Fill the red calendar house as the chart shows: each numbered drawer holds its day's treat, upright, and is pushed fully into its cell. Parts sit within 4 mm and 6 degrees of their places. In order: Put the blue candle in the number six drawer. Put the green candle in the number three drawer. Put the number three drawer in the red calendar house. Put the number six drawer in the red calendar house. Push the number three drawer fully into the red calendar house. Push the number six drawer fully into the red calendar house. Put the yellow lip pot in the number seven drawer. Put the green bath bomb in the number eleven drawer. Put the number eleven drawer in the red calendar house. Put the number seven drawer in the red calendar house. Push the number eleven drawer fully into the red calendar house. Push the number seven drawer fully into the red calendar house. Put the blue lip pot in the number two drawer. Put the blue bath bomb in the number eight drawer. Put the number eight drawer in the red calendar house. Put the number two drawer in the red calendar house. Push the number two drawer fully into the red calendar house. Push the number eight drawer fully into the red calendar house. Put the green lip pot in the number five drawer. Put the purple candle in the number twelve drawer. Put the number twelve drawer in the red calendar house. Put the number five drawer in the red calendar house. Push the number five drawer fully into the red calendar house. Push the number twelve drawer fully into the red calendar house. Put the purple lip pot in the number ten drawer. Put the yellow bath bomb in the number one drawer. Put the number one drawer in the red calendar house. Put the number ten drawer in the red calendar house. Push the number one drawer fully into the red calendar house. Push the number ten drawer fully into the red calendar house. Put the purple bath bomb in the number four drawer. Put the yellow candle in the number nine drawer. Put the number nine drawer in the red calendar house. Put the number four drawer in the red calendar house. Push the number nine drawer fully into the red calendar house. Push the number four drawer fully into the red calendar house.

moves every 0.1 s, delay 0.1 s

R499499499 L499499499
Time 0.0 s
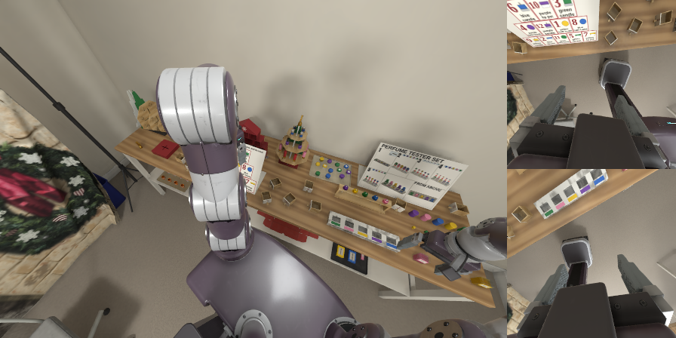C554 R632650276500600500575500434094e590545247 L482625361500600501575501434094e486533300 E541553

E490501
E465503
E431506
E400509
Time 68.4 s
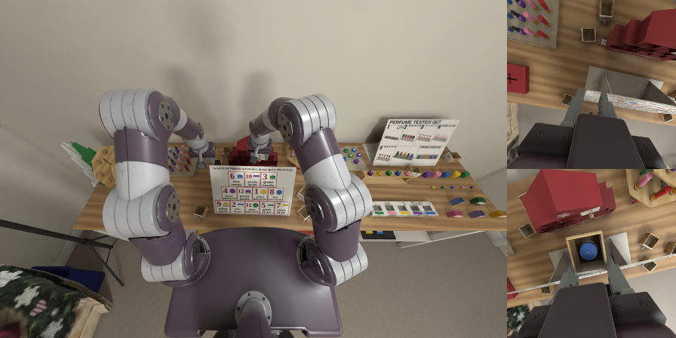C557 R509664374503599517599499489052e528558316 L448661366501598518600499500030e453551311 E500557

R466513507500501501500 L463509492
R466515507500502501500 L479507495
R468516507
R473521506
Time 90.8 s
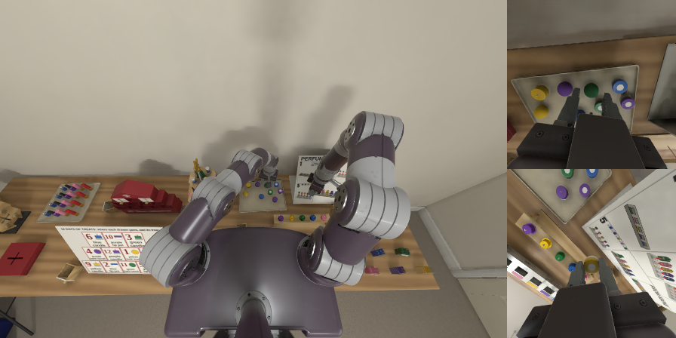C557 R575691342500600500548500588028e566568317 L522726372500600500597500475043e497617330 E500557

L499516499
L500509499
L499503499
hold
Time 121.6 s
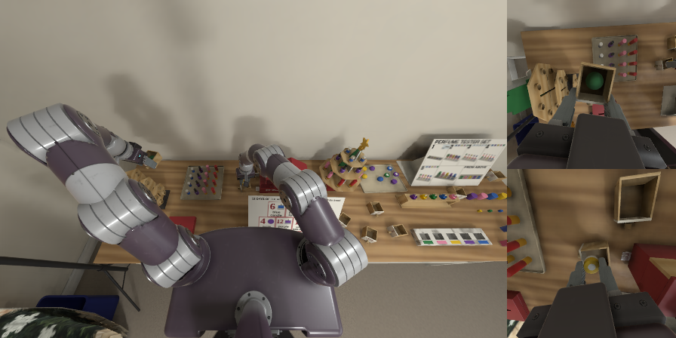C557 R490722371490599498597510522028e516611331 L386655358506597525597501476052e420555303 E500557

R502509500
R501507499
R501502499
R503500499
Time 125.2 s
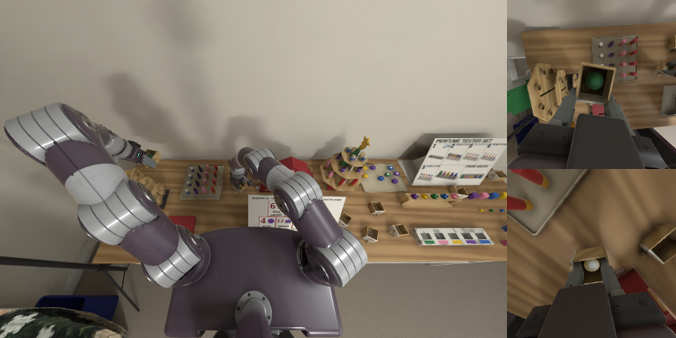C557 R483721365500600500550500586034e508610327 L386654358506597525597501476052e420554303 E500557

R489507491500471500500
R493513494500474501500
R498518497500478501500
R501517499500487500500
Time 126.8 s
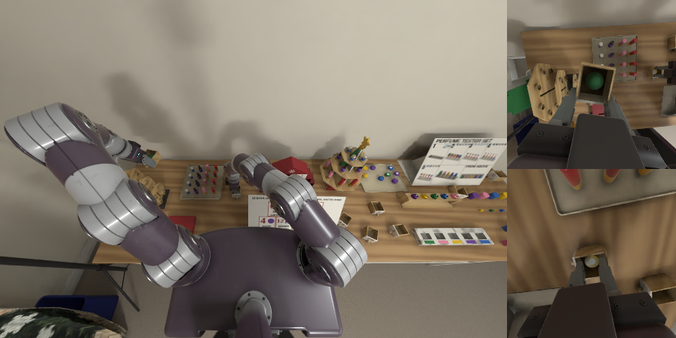C557 R478725361500600499499501600028e505614325 L386653358506597525597500476052e420554303 E500557

hold
hold
hold
R504484499
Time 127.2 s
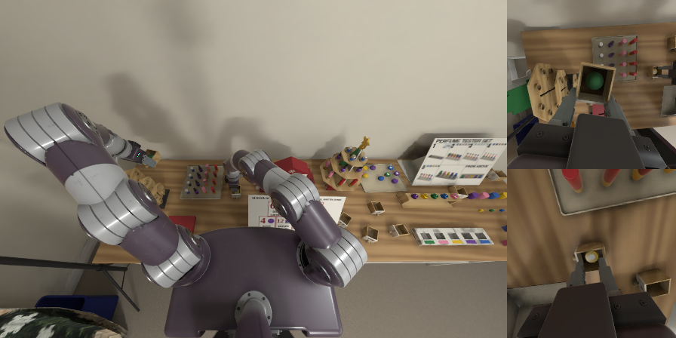C557 R478721361500600499499501600028e505610325 L386653358506597525597501476052e420554303 E500557

R509468498
R518458497
R528457496
R536457496
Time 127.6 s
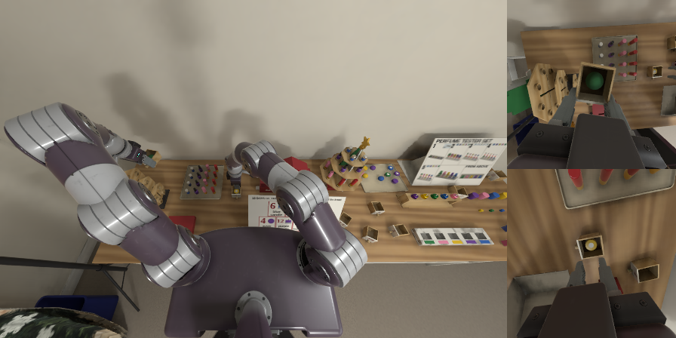C557 R483709361499600500499500600028e508599324 L386654358506597525597500476052e421554303 E500557

R540460495
R540461495
R540461495
R540461495
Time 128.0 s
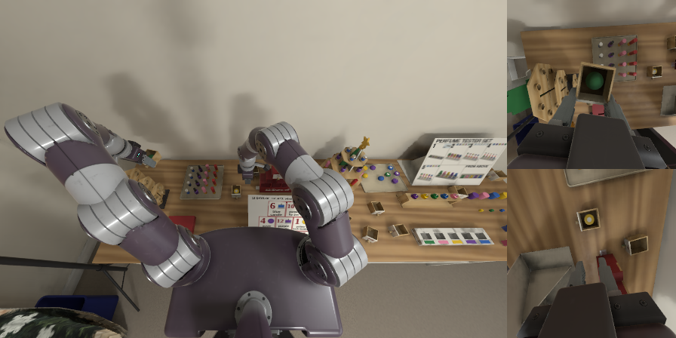C557 R498692360499600500499500600028e518581322 L386653358506597525597500476052e420554303 E500557

R540461495
R540462495
R541461496
R541462495
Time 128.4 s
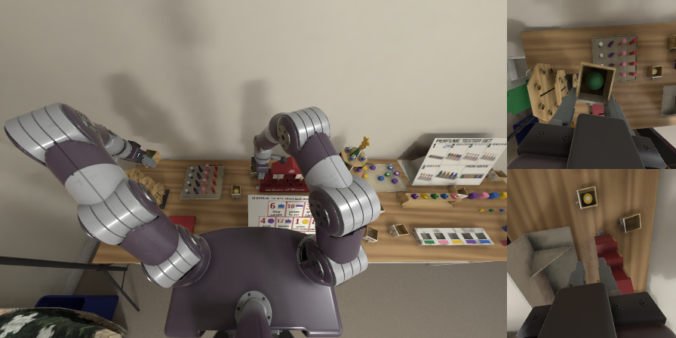C557 R514676358499600500499500600028e529566317 L386653358506597525597500476052e420555303 E500557

R542462494
R543467492
R546472490
R549478488
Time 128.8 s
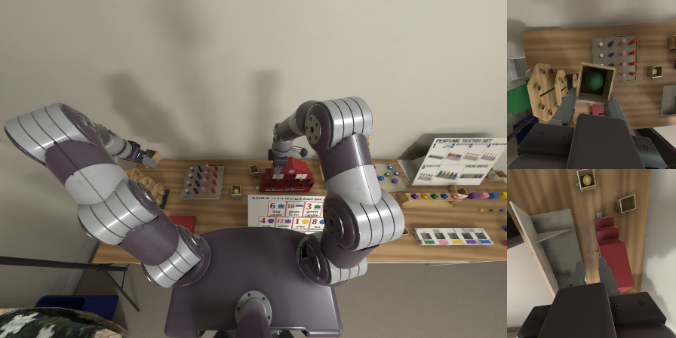C557 R531662356499600500499500600028e540554309 L386653358506597525597500476052e420555303 E500557

R551484485
R553491482
R554496481
R552499481
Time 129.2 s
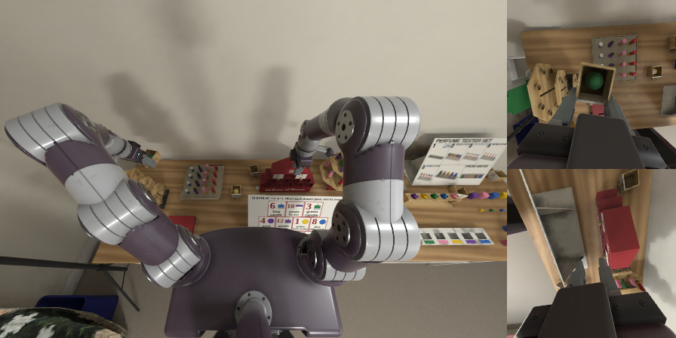C557 R550656351499600500499500600028e550548302 L386653358506597525597500476052e420555303 E500557

R552500480
R546500482
R538500485
R522499491
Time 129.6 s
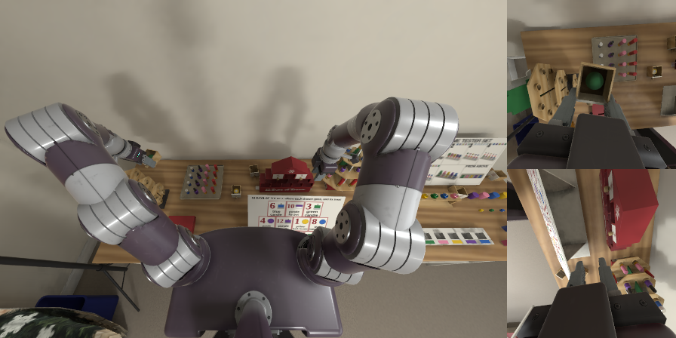C557 R572656343498600500499500600028e559547298 L386653358506597525597500476052e420555303 E500557

hold
hold
R501500499500500499500
R501500499
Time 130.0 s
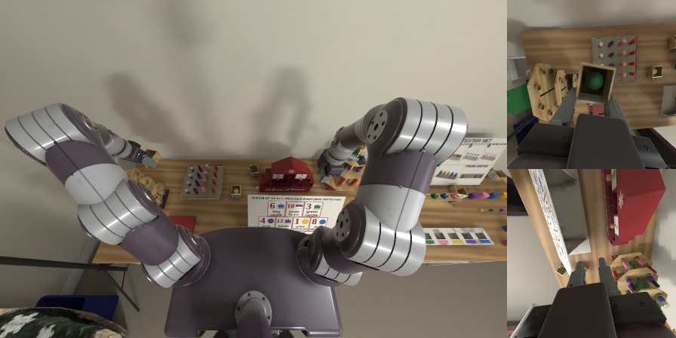C557 R575656342499600499499501600028e561547297 L386653358506597525597501476052e420555303 E500557

hold
B501501500
B506507501
B516518502
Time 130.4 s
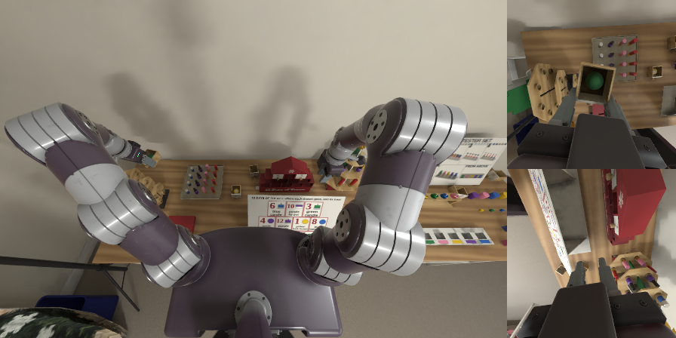C557 R575656342500600500499500600028e561547297 L386653358506597525597501476052e420555304 E500557

B525529502
B528533502
B525529503
B516518502
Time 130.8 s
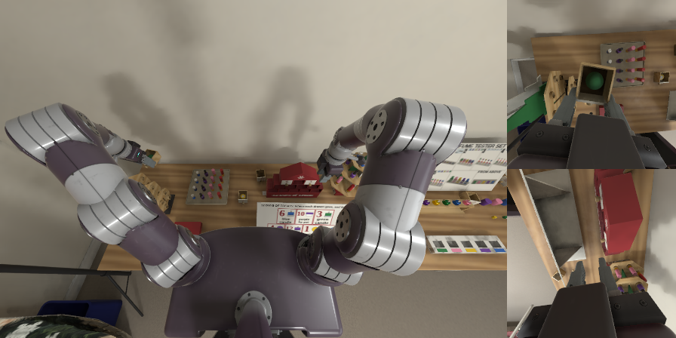C557 R575656342500600499499501600028e563547295 L386654358506597525597500476052e421555302 E500557

hold
hold
hold
hold
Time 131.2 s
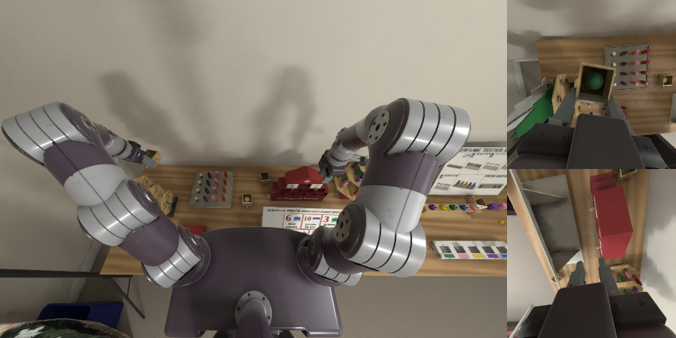C557 R576656341500600500499500600028e561547297 L387653357505597526597501476052e420554303 E500557

hold
hold
hold
hold
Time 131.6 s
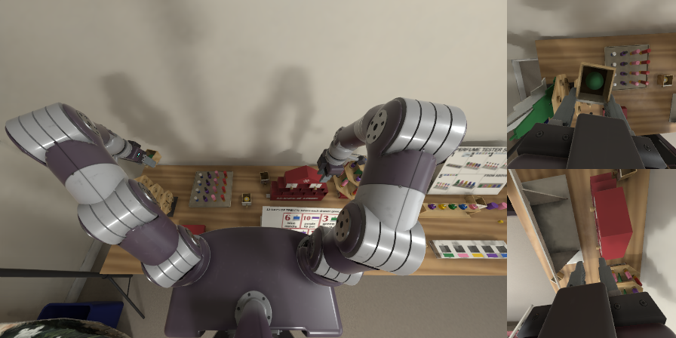C558 R576656342500600499499501600028e562547296 L386654358506597525597500476052e421555303 E500557

hold
hold
R495506484492500500528
R489512468482501500500
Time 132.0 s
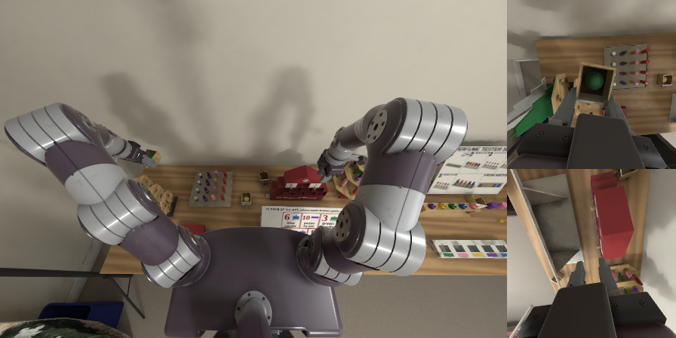C557 R575656341500600499499501600028e560547298 L386653358506597525597501476052e419555304 E500557

R485517455475501500500
R484518449473501500500
R486518453475501500500
R489515462480502500500
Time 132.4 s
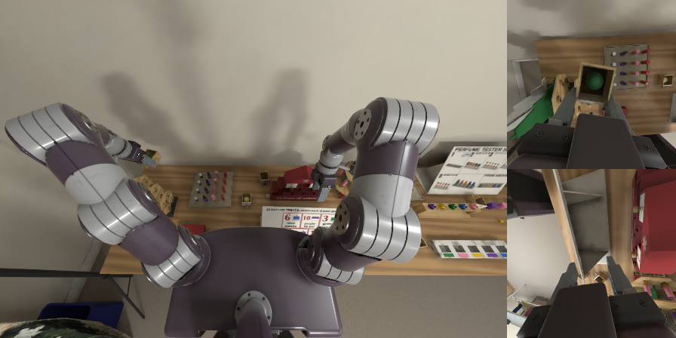C557 R569663323499594465501535594056e560551304 L386654358506597525597501476052e420555303 E500557

R494509477487501500500
R498503491
hold
hold
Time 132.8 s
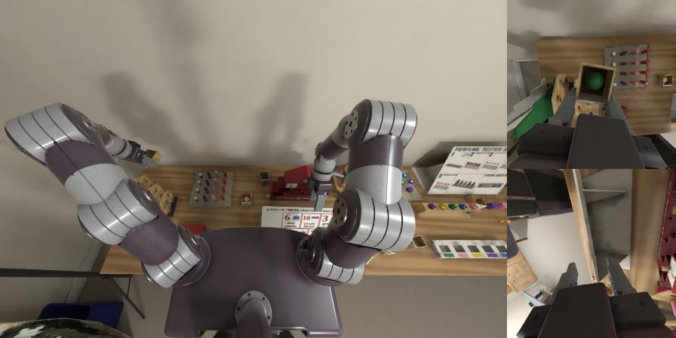C557 R566667315499587451502549587056e560556310 L386653358506597525597501476052e420555303 E500557

hold
R501506496
R501514492
R500518489
R500518489
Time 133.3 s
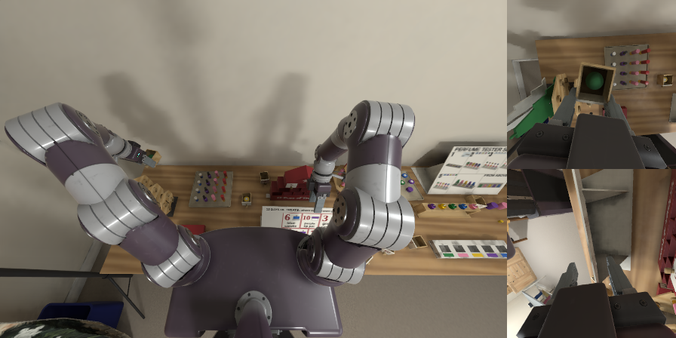C557 R566670314499587451502549587056e560557311 L386653358506597525597501476052e420555303 E500557

R500517489501500500500
R500515490
R501509493
hold
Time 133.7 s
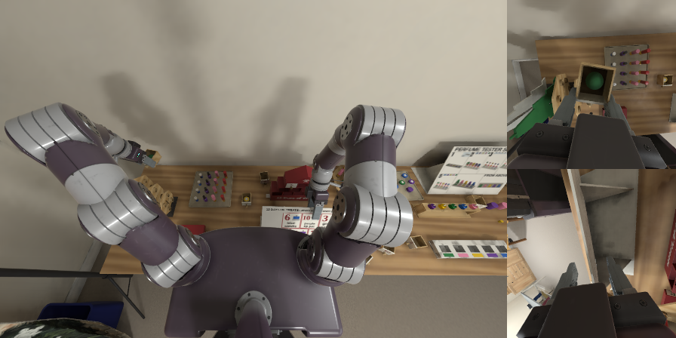C557 R566677310499587451502549587056e561562314 L386653358506597525597501476052e420555303 E500557

hold
R500499500500500500460
R500499499500500500460
R501499499500500500460
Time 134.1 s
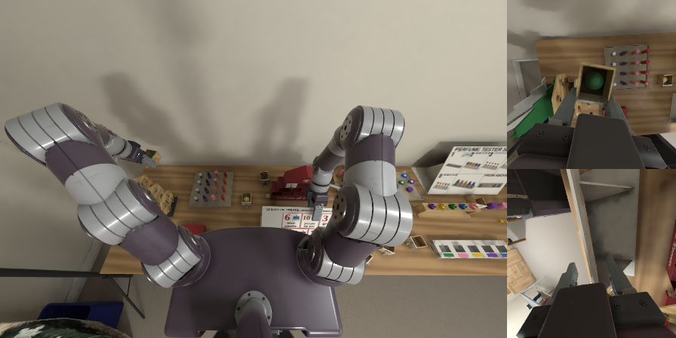C557 R566678309499587451502549587054e561562314 L386653358506597525597501476052e420555303 E500557

R501499499500500501477
hold
R501500499501500500500
hold
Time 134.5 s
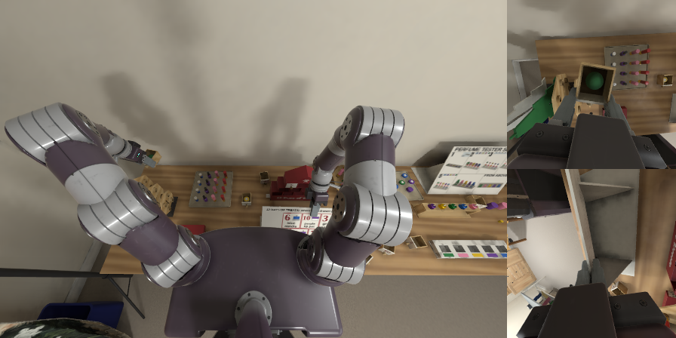C557 R566678309499587451502549587007e561562314 L386653358506597525597501476052e420555303 E500557

hold
R495498497
R488497495500499501500
R479497494
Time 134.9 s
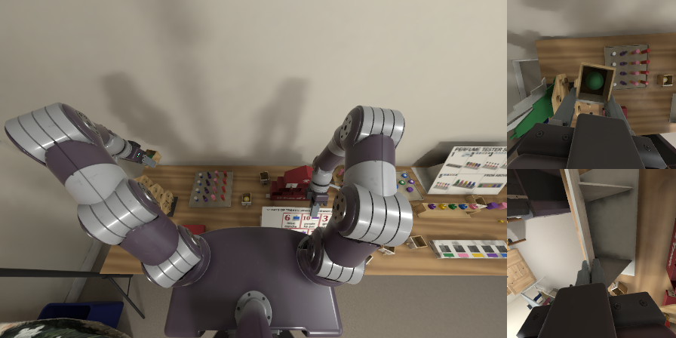C557 R565678309499587452502548587007e560562314 L386653358506597525597501476052e420555303 E500557

R472498492
R469498492
R468498491
R468498491
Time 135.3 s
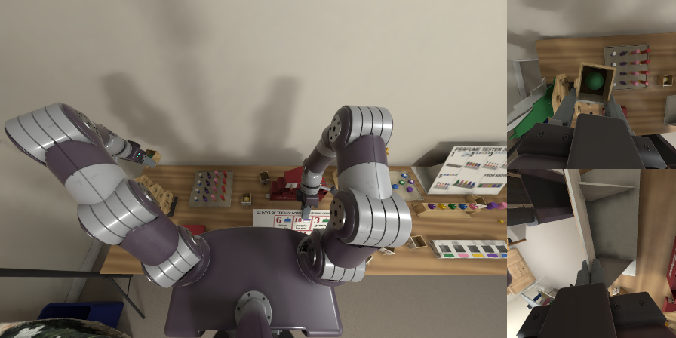C557 R555677307500588452501548588007e553560313 L386653358506597525597501476052e420555303 E500557

R468499491
R468499491
R469499492
R469499492
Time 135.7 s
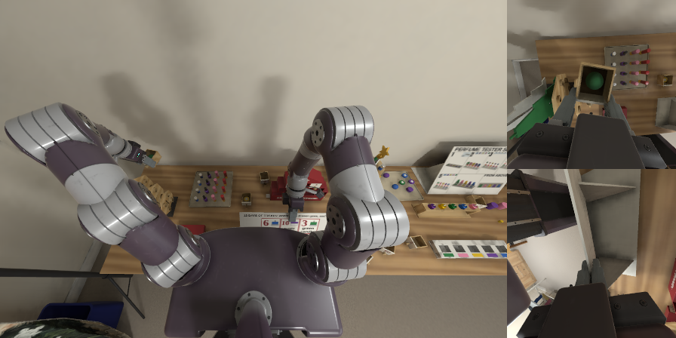C557 R541677303500588452501548588007e544560311 L386653358506597525597501476052e420555303 E500557

R468499492
R468498492
R468498492
R468499492
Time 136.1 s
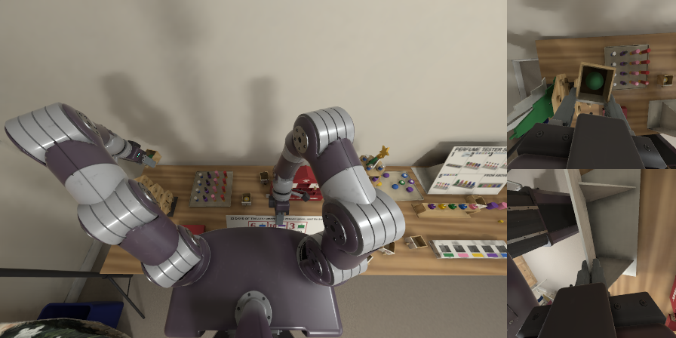C557 R527677300500588452501548588007e534560309 L386653358506597525597501476052e420555303 E500557

R468499492
R469499492
R469498492
R469498492
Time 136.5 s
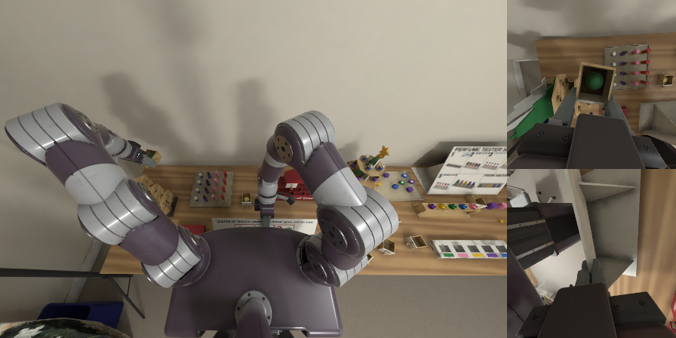C557 R514677298500588452501548588007e526560306 L386653358506597525597501476052e420555303 E500557

R469498492
R475499494
R482500496
R488500496
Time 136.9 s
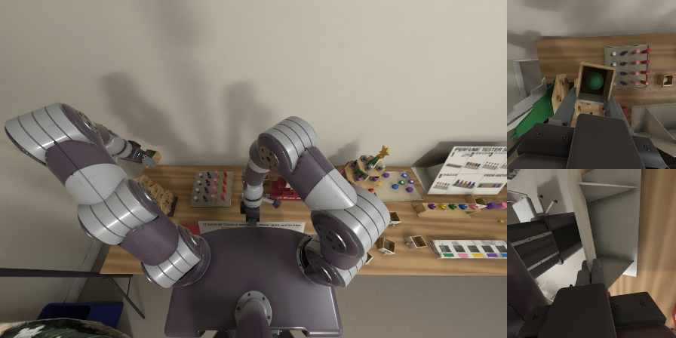C557 R501677295500588452501548588007e518561303 L386653358506597525597501476052e420555303 E500557

R490500496
R494500497
R498500499500501501540
R500500499500501501540
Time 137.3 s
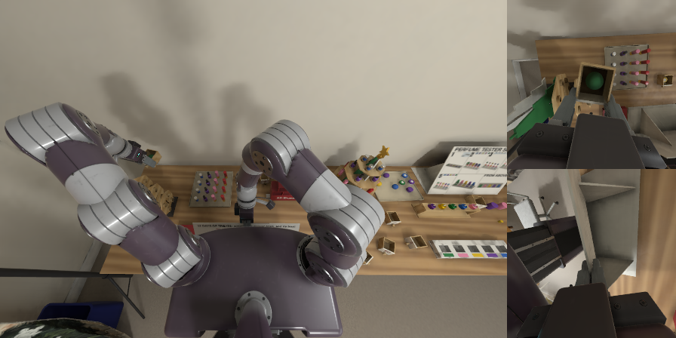C557 R497677294499587451501549587007e515562302 L386653358506597525597501476052e420555303 E500557

R501500499500500501540
R501499499500500500516
R501499499
hold
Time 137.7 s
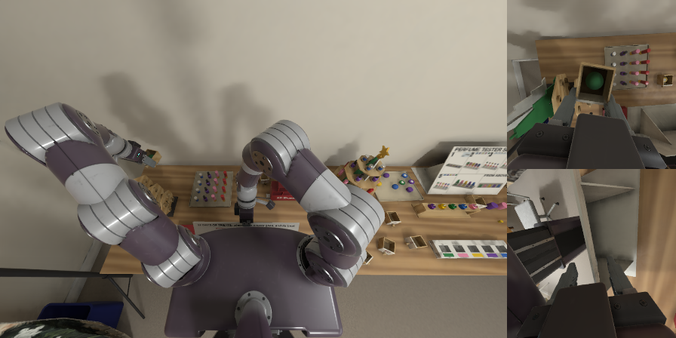C557 R497677294499587451501549587056e515563302 L386653358506597525597501476052e420555303 E500557

hold
hold
R502489506 L501490499
R503478513 L501481499
R506473518501502500500 L501477499
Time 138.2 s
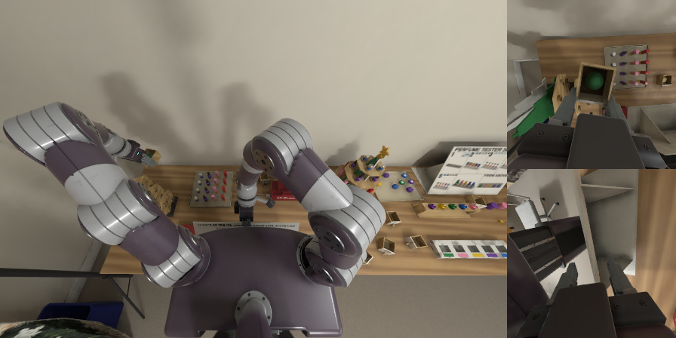C557 R497675296499587451502549587056e516562302 L386651358506597525597501476052e421554303 E500557

R512475520502506498500 L502480498
R524483527504514496500 L502487499
R536490533506521494500 L501494499
R543493536507525493500
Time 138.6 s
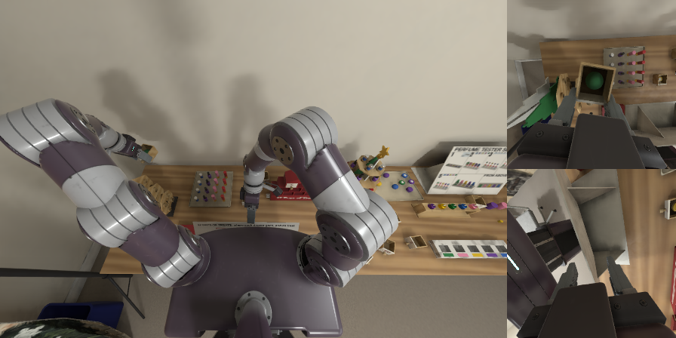C557 R504666306495589455516545588056e524555302 L386645358506597525597501476052e423551301 E500557

R545493537507526493500
R546494537507527492500
R545494537507527492500
R545493536507526492500
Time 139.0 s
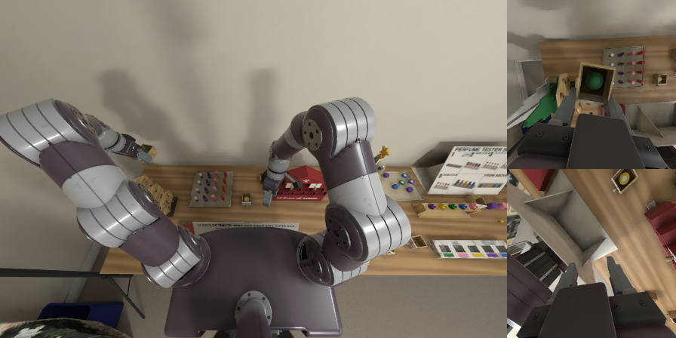C557 R522663321488594467552534578056e537551304 L386645358506597525597500476052e422551301 E500557

R546493537508526492500
R547493538508526491500
R547494537507526491500
R547493537507526492500
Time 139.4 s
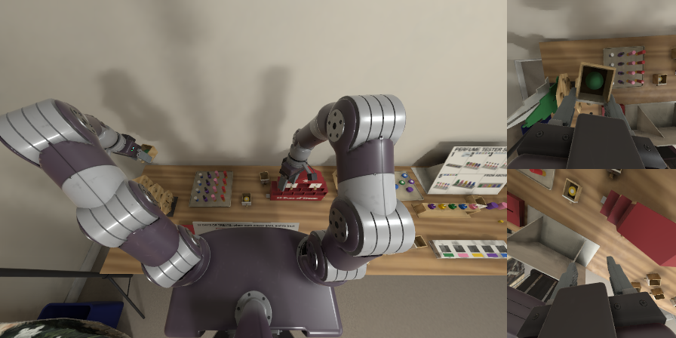C557 R540661337488597481580521556056e548550305 L386645358506597525597500476052e422551301 E500557

R547493537507526492500
R547493537507527492500
R546493537508526492500
R542493533507523493500
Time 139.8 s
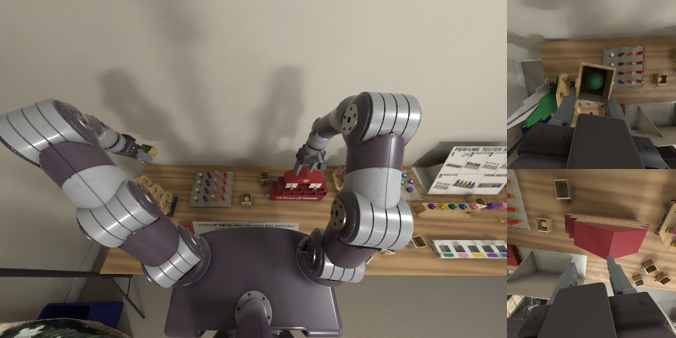C557 R559658353493600493597508522056e555551308 L386645358506597525597501476052e422551301 E500557

R535494526506519494500
R521496515504512496500
R508498505
hold
